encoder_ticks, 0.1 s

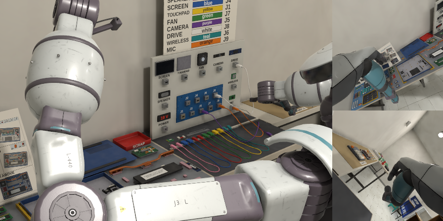R joints 121 63 -106 86 26 -107 94, 736 -704 125, -22 -58 -79, 26 -81 52, 10, tips 24 37 133, 26 80 136, 9 54 93. L joints 130 78 -56 110 86 -98 30, 609 461 482, 0 0 -100, -100 0 0, 119, tips 21 14 152, 30 -130 154, 6 -130 154. Torso joints 380. Base. Camera -397 959 887, 72 -58 -38, -63 -78 1
3421,2761,845,3031,2349,827,3116,10,24,37,133,26,80,136,9,54,93,3524,2930,1411,3298,3031,937,2393,119,21,14,152,30,-130,154,6,-130,154,380,0,0,2048

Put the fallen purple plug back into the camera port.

3410,2744,872,3018,2421,822,3192,10,24,37,133,26,80,136,9,54,93,3523,2930,1411,3299,3031,937,2394,119,21,14,152,30,-130,154,6,-130,154,380,0,0,2048
